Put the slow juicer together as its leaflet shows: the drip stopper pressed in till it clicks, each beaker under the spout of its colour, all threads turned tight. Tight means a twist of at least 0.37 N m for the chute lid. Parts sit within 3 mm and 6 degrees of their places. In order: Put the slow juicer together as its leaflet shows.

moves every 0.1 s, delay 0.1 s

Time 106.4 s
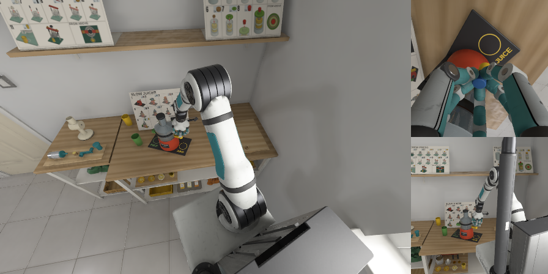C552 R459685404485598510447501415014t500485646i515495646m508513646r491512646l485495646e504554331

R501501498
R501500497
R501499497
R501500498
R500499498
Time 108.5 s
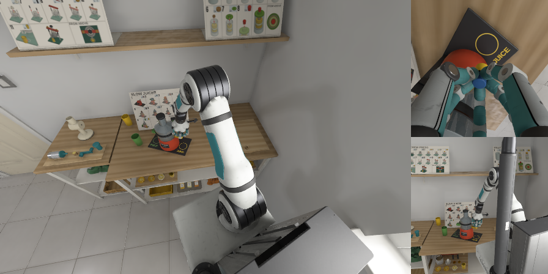C552 R459687402486599509447500415014t500485646i515496646m509513646r491513646l485496646e503555332

hold
R501502499499500499500i481506488m486479483r514482486
hold
R501503499499500499500
R501499500500500500500
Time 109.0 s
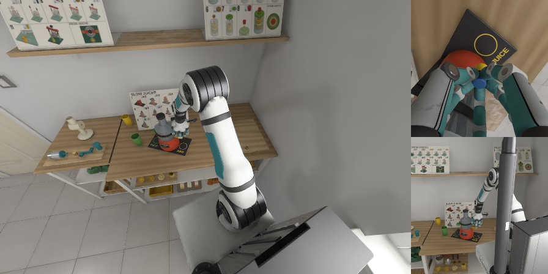C552 R459688402487599507447499415014t500485646i514496646m508513646r491512646l485496646e502556332

hold
hold
hold
hold
R501502499
R501505499
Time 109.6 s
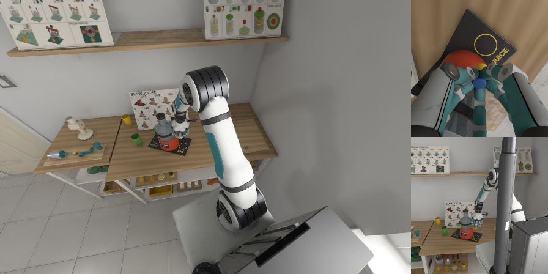C552 R459687402488599507447499415014t500485646i515495646m509513646r491512646l485495646e502556332

R500507500
R500508500
R499508500
R499509500
R499509500
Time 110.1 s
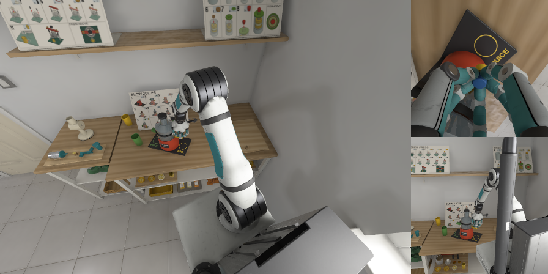C552 R458689403487599507447500415014t500485646i515495646m509512646r492512646l486495646e501557333

R499510500t500514492i478507486m486481486r512482486l520506487
R498511500
R498511500
hold
R498510500
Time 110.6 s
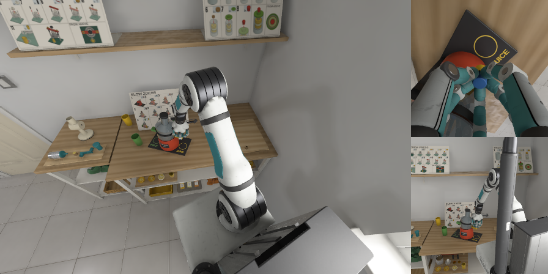C551 R458690403487599508447500416014t500484646i516495646m509512646r492511645l487495645e501557334

R498507500
R499504500
R499501500
R499498500
R500497500
R501498500
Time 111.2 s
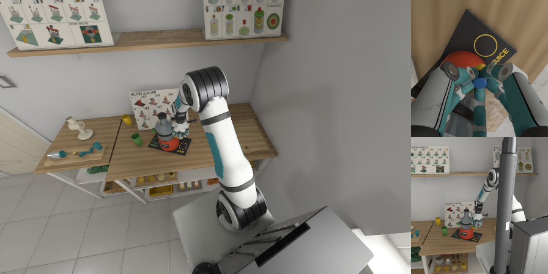C552 R459688402487599507447499416014t500484646i515495646m509512646r492512645l486495645e502556333

R501499500
R501499500
Ri479507486r513481486
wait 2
Rt500507496i489504494m493490493r507490493l511503494
R502500500t500501500i499500500m500499500r500499500l501500500
Rt500499500i501500500m500501500r500501500l499500500
hold
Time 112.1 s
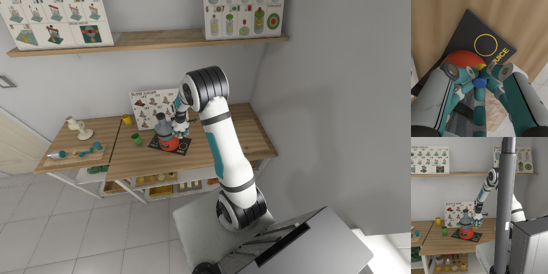C552 R459688402488599507447499415017t500484646i516495647m510514647r491513647l485495646e502556332

Rt500499499i500500499m500500499r500500499l500500499
Ri501499499m501500499l500499499
R501500499t500495500i505498500m503503500r497503500l496498500
R501498499t500494500i507497500m505506499r495506499l493497500
R503489499t500495501i505498501m504505500r495506500l494498501
R504478498501500501500t500498501i502500501m502502500r498502501l497499501
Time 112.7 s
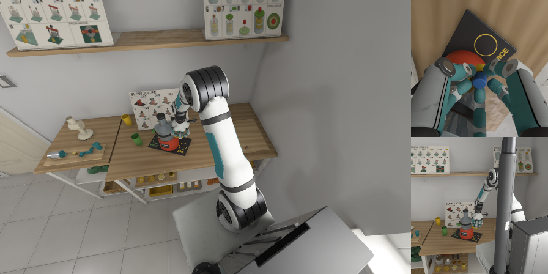C552 R459687402488599507447499415028t500478646i522493646m513518646r487518646l479493646e502556332

R502467497503502505500t500496501i503499500m502503501r498503501l496499501
R498458496506505509500t500493500i506498499m504505500r497505500l494498500
R490450497511510514500t500491500i509497500m505508500r495507500l491497500
R482448497515514518500t500490500i511497500m506509500r493509500l490497500
R472451498515517519500t500489500i511496500m507509500r493509500l489497500
